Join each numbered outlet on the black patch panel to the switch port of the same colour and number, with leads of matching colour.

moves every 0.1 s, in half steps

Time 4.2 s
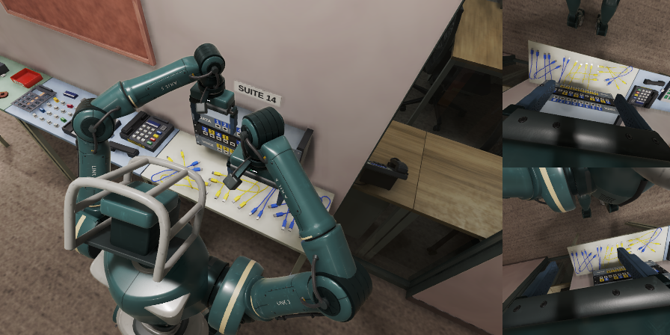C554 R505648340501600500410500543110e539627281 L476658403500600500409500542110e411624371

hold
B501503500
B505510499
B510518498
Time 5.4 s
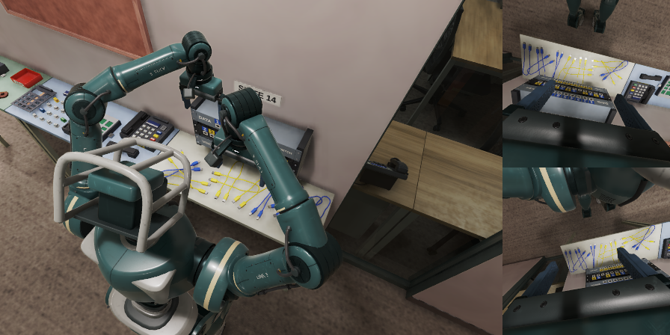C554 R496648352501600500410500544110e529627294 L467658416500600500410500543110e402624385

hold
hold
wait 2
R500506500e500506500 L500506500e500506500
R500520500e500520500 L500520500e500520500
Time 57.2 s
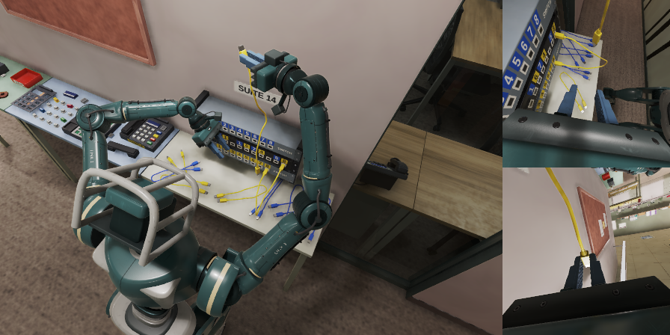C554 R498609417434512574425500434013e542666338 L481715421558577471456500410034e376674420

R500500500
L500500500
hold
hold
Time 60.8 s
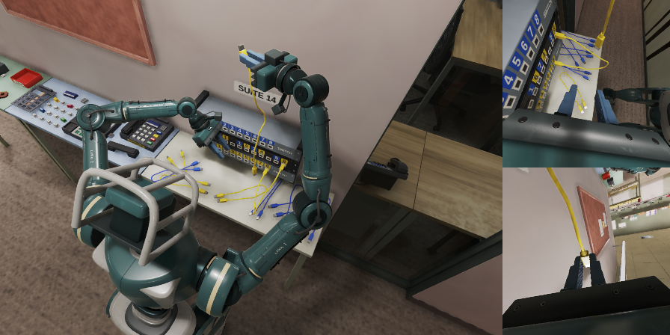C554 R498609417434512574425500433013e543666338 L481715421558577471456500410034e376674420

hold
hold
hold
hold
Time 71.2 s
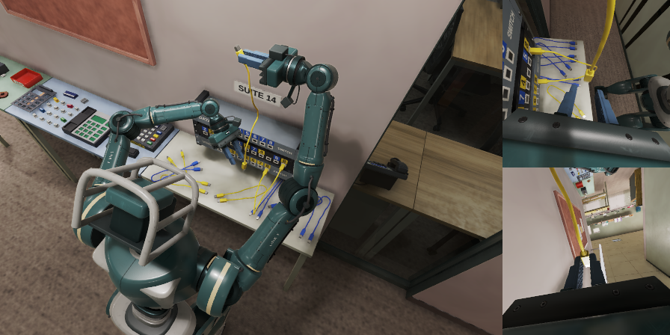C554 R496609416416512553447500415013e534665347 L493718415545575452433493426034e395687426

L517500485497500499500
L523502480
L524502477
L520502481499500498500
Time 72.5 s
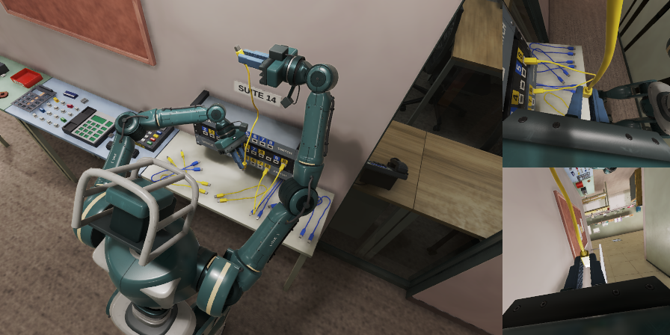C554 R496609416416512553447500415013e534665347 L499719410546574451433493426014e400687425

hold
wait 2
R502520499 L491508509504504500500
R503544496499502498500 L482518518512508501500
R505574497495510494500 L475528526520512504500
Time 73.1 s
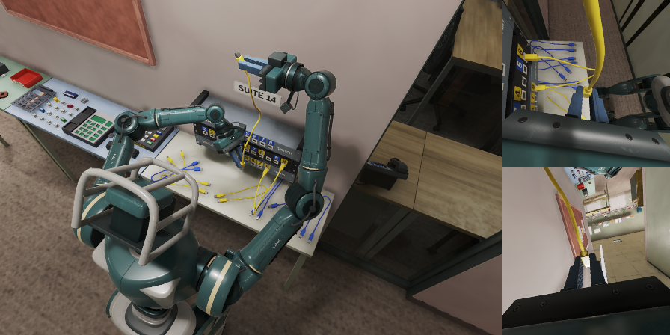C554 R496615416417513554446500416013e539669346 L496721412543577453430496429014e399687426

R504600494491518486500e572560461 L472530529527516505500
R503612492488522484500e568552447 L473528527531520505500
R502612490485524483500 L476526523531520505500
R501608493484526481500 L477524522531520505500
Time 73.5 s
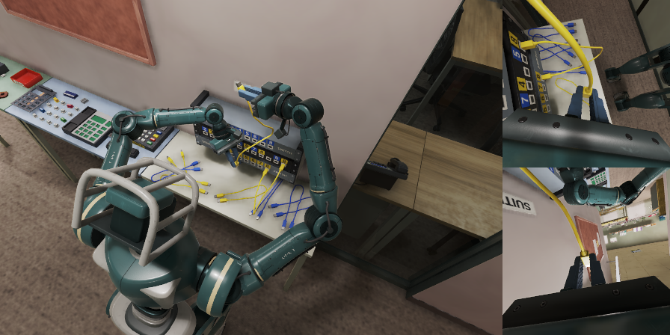C554 R497639415430527566431499427013e553681337 L491727418535587466420509440014e398686425

R501602493481528480500 L479522521531520505500
R501596493481528483500 L479522521531520505500e496480493
R501592493481528483500 L480522519531520505500
R502590495480528485500e508492467 L481520520531520505500
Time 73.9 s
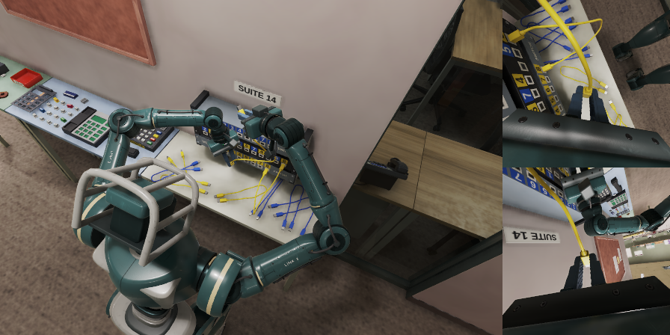C554 R497660414450545574417500444013e558683328 L486732422528595483412518456014e397682424

R502588495478528486500 L481518520531520505500
R504586494479528488500 L482518518530520503500
R502588495477530489500 L482518518530520503500
R502590495475530490500 L482520518531520505500
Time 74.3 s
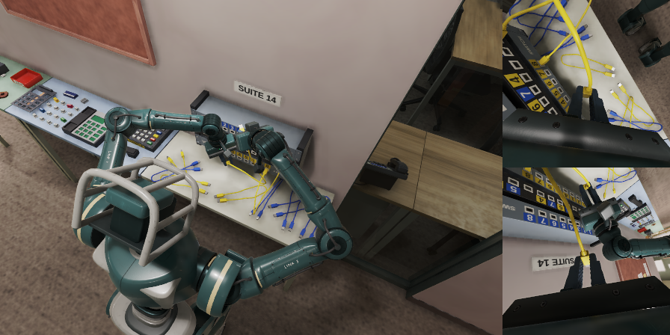C554 R498679413471561574407500463013e559682324 L482736426524597501406523475014e395680423

R502590495476528492500 L482520518531520505500
R502592495476528492500e493488508 L482518518531520505500
R502596495475528494500 L482518518531520505500
R501600493476528496500 L483518519529520506500
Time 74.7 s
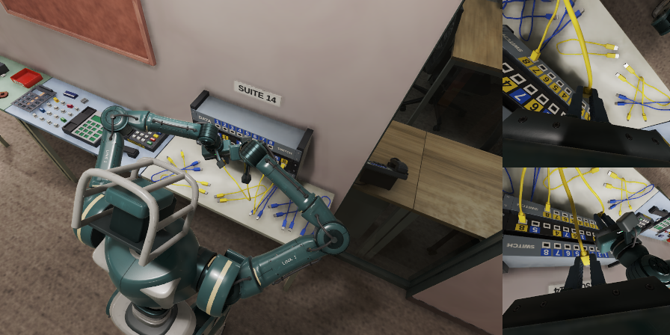C554 R498699411489574566401500484013e557680326 L479740430522595521403523495014e393677423

R503608492476528496500 L483520519529520506500
R504610494477526498500 L481520520530520503500e488488495
R504606494479524499500 L481520520530520503500
R501584493487516500500e496512520 L481520520531520505500
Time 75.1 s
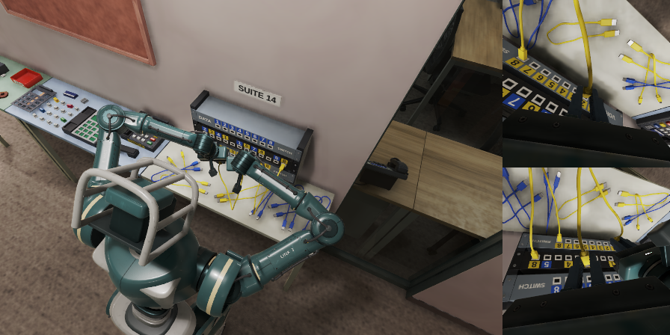C554 R499722410502584554400500503013e556683333 L475744434523589538403519515014e390675422

R502558495491510500500 L479522521531520505500
R501528497 L480522523531520505500
L479524526531520505500
L478526528531520505500
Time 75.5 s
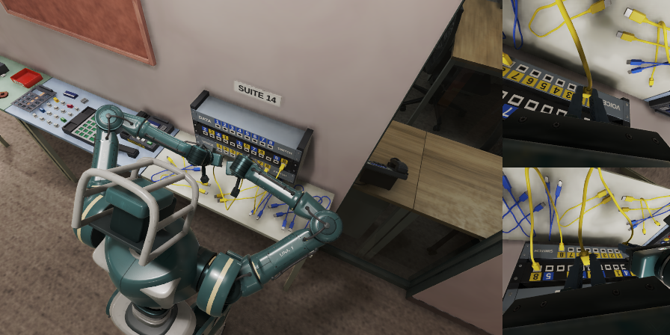C554 R499727410503585552400500505013e556684334 L470749439527579555406510533014e388676422

L476528532529520504500
L474536544524516504500
R500500500 L478544555519512502500
L492536553512508501500e482546518
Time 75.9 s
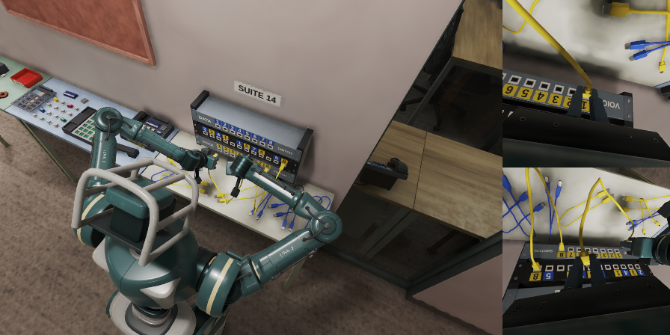C554 R499727410503585552400500505013e556684334 L466757449532570563410501544014e384681424

L507522541
L508510525
L504502509
hold
hold
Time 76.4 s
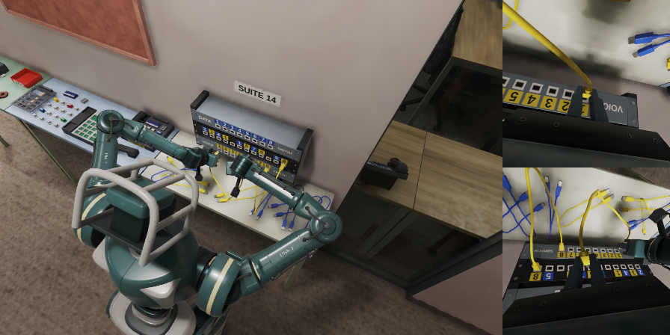C554 R499727410503585552400500505013e556684334 L467759454533570564411501545014e383686426

L500500500
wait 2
L503500505502498499500
L505498511
L506498513
L505500511
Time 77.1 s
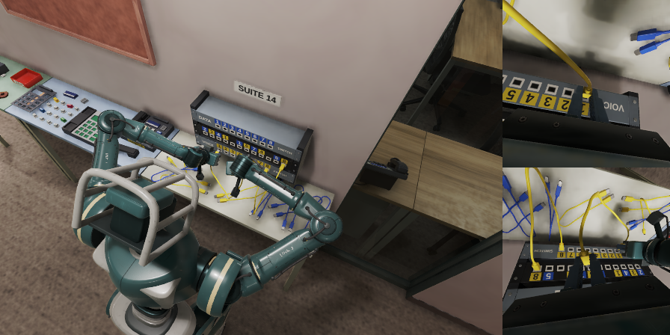C554 R499727410503585552400500505013e556684334 L468759455532569565410501544014e384686426

L505500511
L505500511
L504500509
L504500509
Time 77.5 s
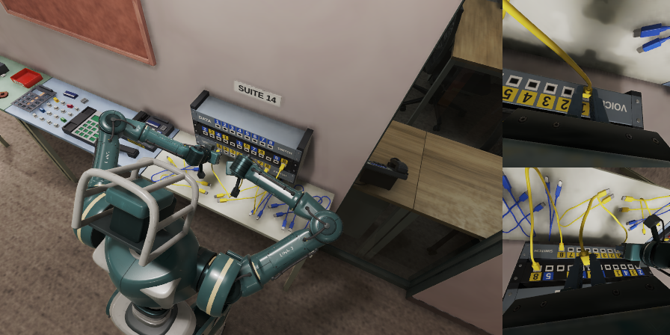C554 R499727410503585552400500505013e556684334 L469759457532569565410501544014e385686426

L504500507
hold
L502500504
hold
L503502505
L505504511
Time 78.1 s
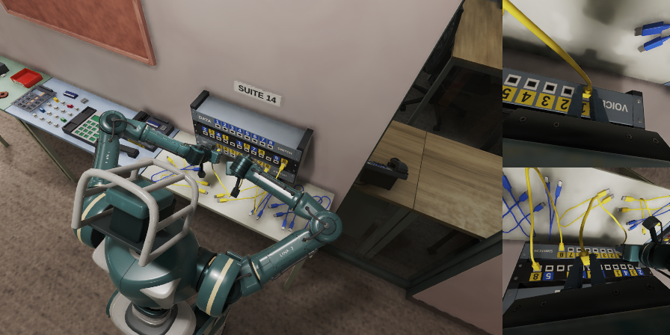C554 R499727409503585552400500505013e556684334 L469759458532569565410501544014e385687426

L508506516
L510508520
L510510520
L510512522
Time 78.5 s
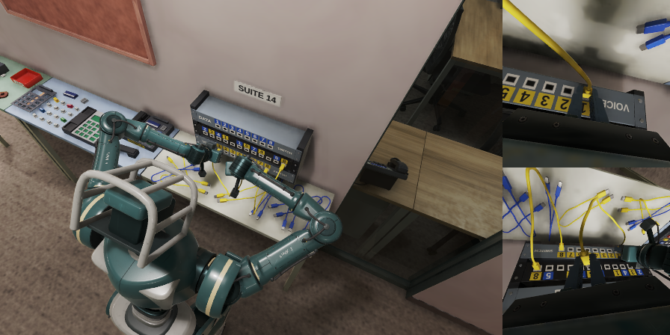C554 R499727409503585553400500505013e556684334 L470759459532569565410500544014e386687427

hold
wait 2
L505506511500500500500
L502500504500500500510e501492497
L501500502500500500508
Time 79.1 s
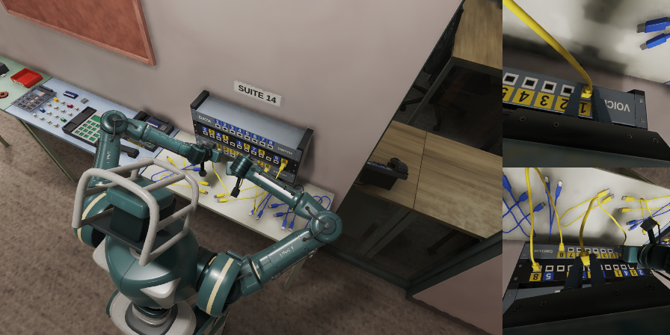C554 R499727410503585552400500505013e556684334 L470759460532569565410500544023e386687427

hold
L498498496
hold
L499492498
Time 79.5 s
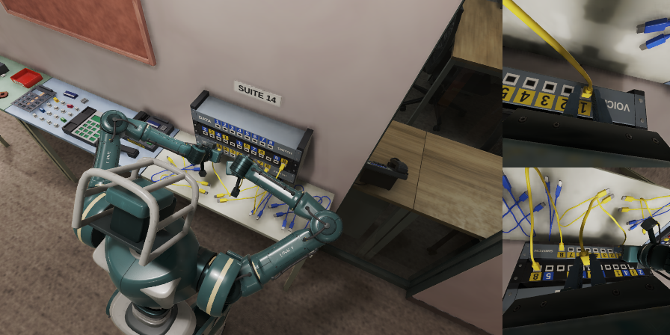C554 R499727410503585552400500505013e556684334 L470759459532569565410500544022e386686426

L495484494
L482462473496504502500
R497500504 L468442453493508504500
R488504512500504500500 L454432451491512504500e431454473
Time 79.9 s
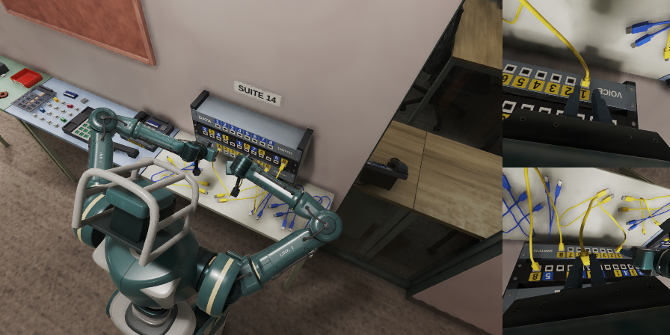C554 R499727410503585552400500506013e556684335 L465749452533571561412500547022e380681424

R476508527498508501500 L443436461490514507504e419458466
R458514547498514501500 L434436470486518509500
R446520562496522500500 L429438477485520510500
R439520567496528500500 L427438482485520510500
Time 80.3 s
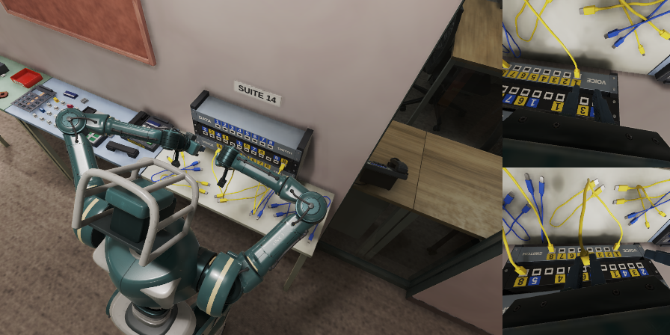C554 R489730421509587549402500519013e547682347 L451736446536579550419500559026e361675416

R438520568496530502500e414490584 L425440488486520511500
R440520569499530503500e410496575 L423440488486520511500
R444522572499530503500e411508568 L422442491486520511500
R455524577498524501500e415518559 L422442491488518512500
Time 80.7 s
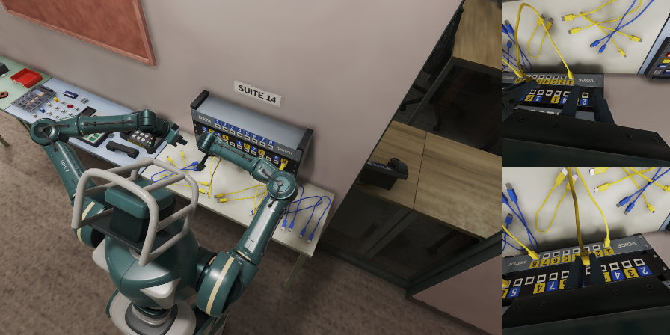C554 R477735436519588544408499540013e528682364 L434723444536586536428500570026e343679408

R470524579498516501500e425522548 L421440494490516512500
R489522563501508502500 L420442492491512509500
R506516544 L423444493495508507500
R511508523 L439454494497504504500
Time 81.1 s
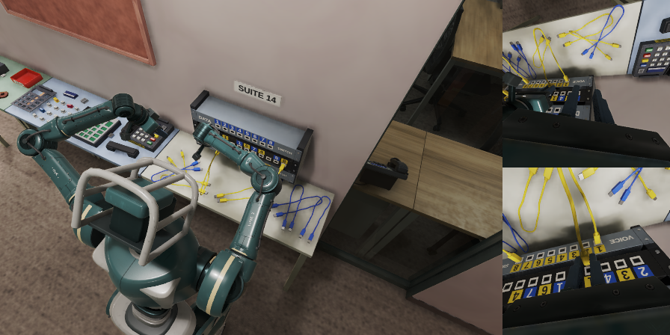C554 R475739448521588543411499545013e516687372 L418711442534589529434500575026e334684402

R507502510500500500500 L458468496499502503500
L477484498e493514499
L491494500
hold
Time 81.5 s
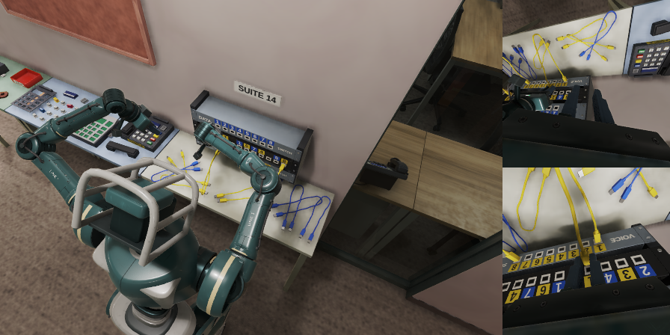C554 R476739449521588543411499545013e516688372 L414708442533590529434500576026e331686401

hold
hold
hold
hold
R504496505
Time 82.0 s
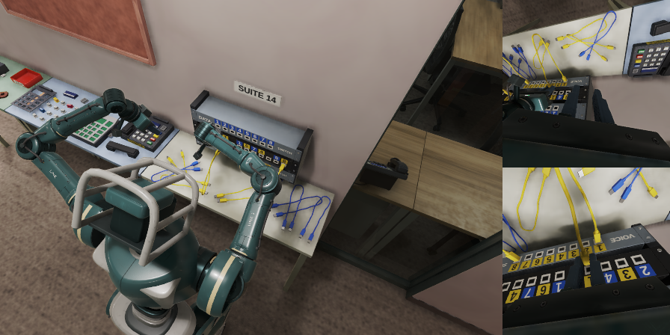C554 R476739449521588543411499545013e516687372 L414708442533590529434500575026e331686401

R507494510501500502500
R508496512
R505498511
R505498511
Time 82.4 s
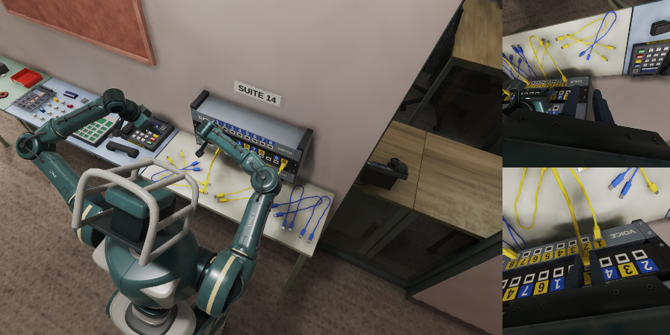C554 R477738451520588543411498545013e516688372 L414708442533590529434500575026e331686401

R503500512
R505502511
R505502511
hold
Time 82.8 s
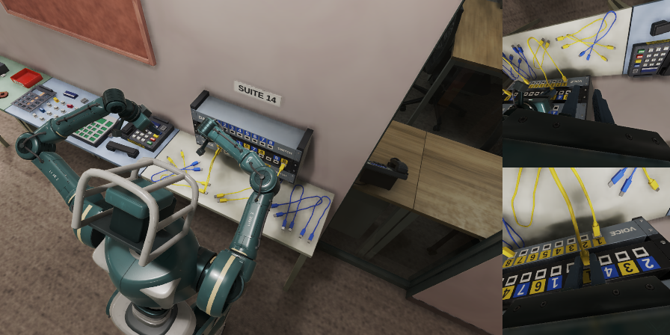C554 R478738453520588543411498545013e515689373 L414708442533590529434500575026e331686401

hold
hold
R505504511
R511506517
R512508521
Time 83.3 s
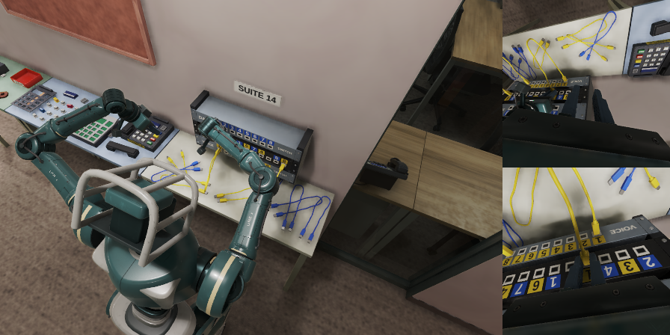C554 R478738454520588542411498545013e515689373 L414708441533590529434500575026e331686401

R512510521
hold
R512510521
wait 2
R507506510
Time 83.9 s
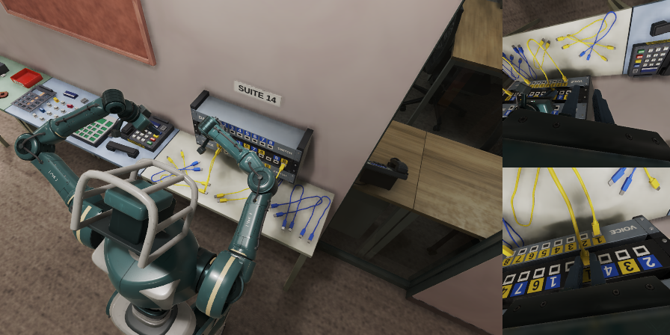C554 R478738454520589542411499545013e514690373 L414708441533590529434500575026e331686401

R503502501502500499510
R502500499502500499508
R499500498
hold
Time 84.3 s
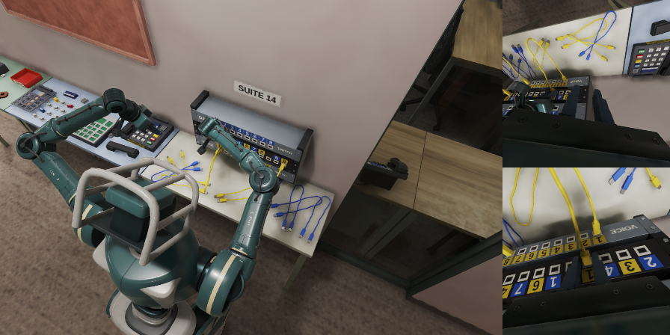C554 R479738454520588542411499545021e515689373 L414708442533590529434500575026e331686401

R500498500
R501486502
R500470500500498500500e497480495
R490446480500490500500
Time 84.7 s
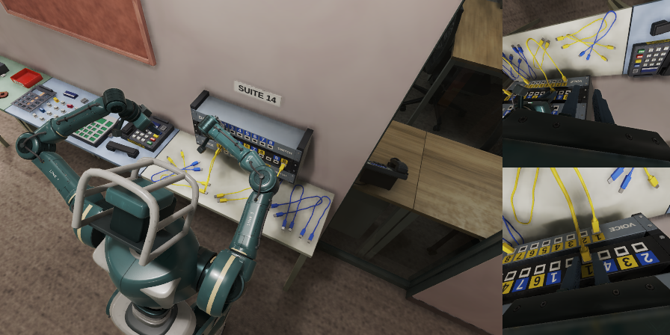C554 R479735454520588543410498545021e515688373 L414708442533590529434500575026e331686401

R483430460500480500500
R476436445500470500500
R472456442498464501504
R473474444498462501500
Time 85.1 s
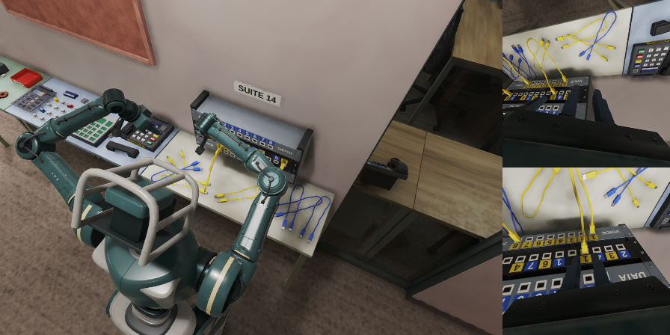C554 R474723444511588546403498526022e521681367 L414708442533590529434500575026e331686401

R474482446498462501500e534486474
R474490446497462499500e532492478
R475494448499462498500e530502483
R476498451500462500500e530506483
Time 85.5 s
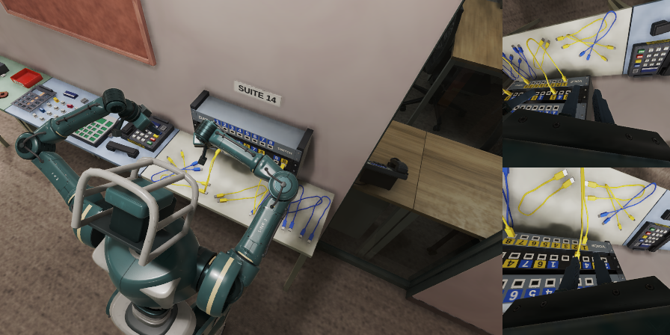C554 R468720432498589546400499497025e529680362 L414708442533590529434500575026e331686401

R477500453498462501500
R478504455497462499500
R481508456497462499500
R483514457498460501500
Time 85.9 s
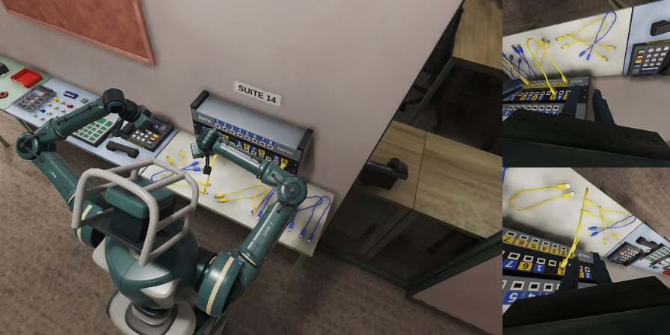C554 R463721422485589543405499469025e534682360 L414708442533590529434500575026e331686401

R487520460500462500500
R491528464500462500500
R495534467497462499500
R500538473497462499500
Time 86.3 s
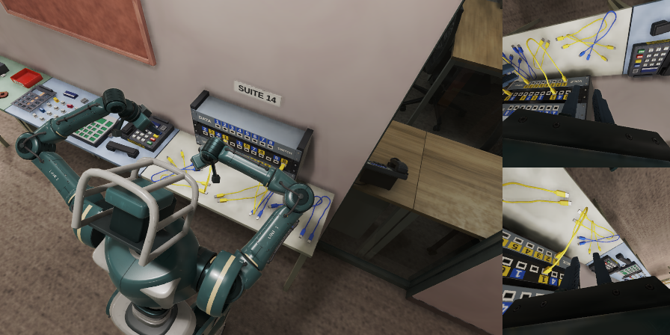C554 R461726414474589536418499443025e540689358 L414708442533590529434500575026e331686401

R504540480500462500500
R508544485500462500500e522538491
R510546488500462500500e517538494
R512548492499462498500e515538495
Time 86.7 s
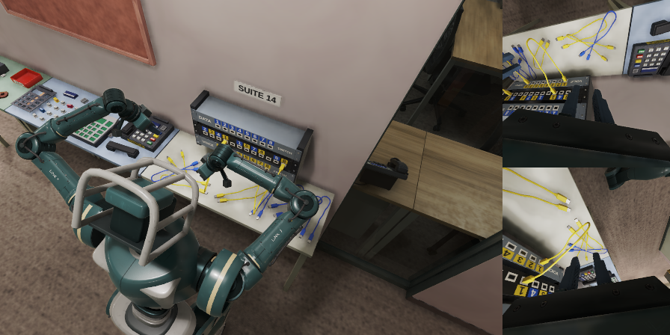C554 R463735411465590527437499422025e545697356 L414708442533590529434500575026e331686401

R513548496499462498500
R515548499500462500500
R518550500502462499500
R521552501501462497500
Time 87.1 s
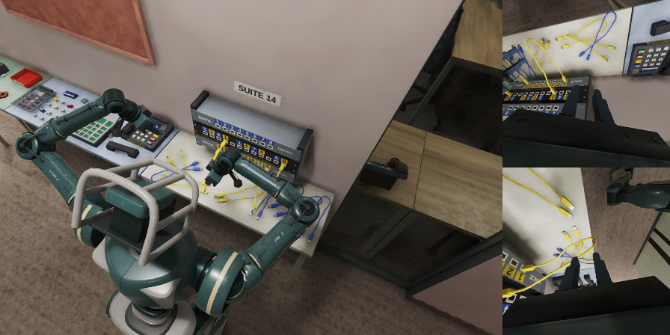C554 R466746410459590516462499408025e547706356 L414708442533590529434500575026e331686401

R520554504501462497500
R521556506500462500500
R522560505500460500500
R524566504502460499500e496532502
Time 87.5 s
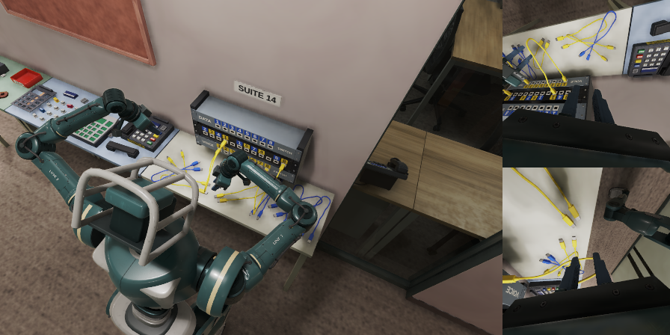C554 R471758411457590504490499400025e547715356 L414708442533590529434500575026e331686401

R527572505501464497500
R529584506501472497500
R529592506502480499500
R522580505502488499500
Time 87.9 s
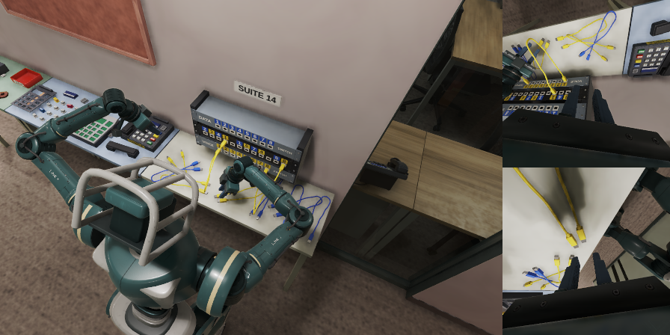C554 R477776412457590494512500401025e545724356 L414708442533590529434500575026e331686401

R512554503
R503528501
R501510502
hold
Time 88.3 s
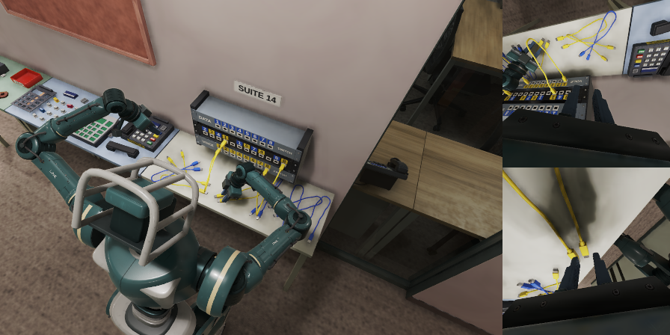C554 R478784412458590494514500401025e545728355 L414708442533590529434500575026e331686401

R500500500
hold
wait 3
R504502498
R507508496
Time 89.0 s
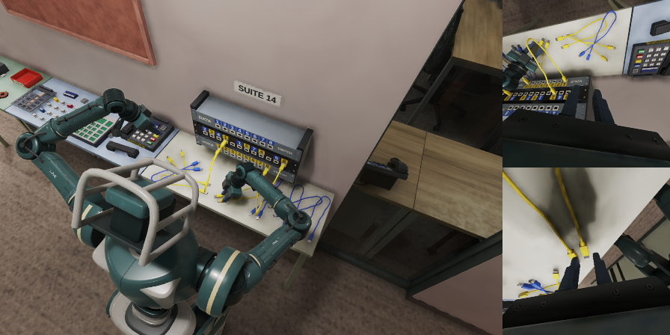C554 R478784412458591494514500401025e545728355 L414708442533590529434500575026e331686401

R505516497500502500500
R504522498
R502524499e498504501
R500522500
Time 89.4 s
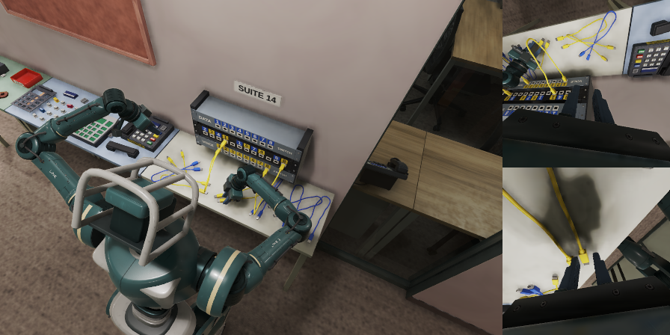C554 R479788412458591494513500401025e545729354 L414708442533590529434500575026e331686401

R500518500
R500512500
R500506500
hold
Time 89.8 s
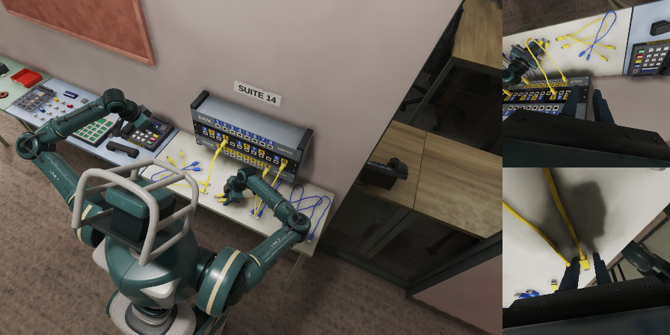C554 R479791412458591494513500401025e545730354 L414708442533590529434500575026e331686401

hold
hold
hold
R500500500500500500474
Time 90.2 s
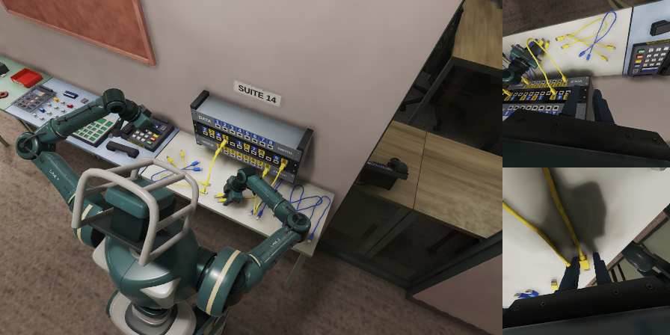C554 R479791412458591494513500401025e545730354 L414708442533590529434500575026e331686401

hold
hold
hold
hold
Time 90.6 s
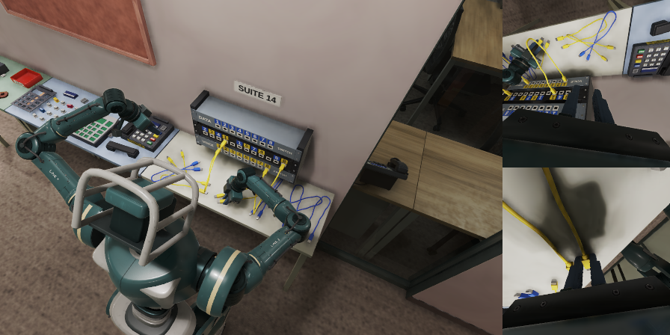C554 R479791412458591494513500401013e545730354 L414708442533590529434500575026e331686401

hold
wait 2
R500478500 L509502500496494500508
R500454500 L519504498490488498500
R501424502500504500500 L529504495484480499500
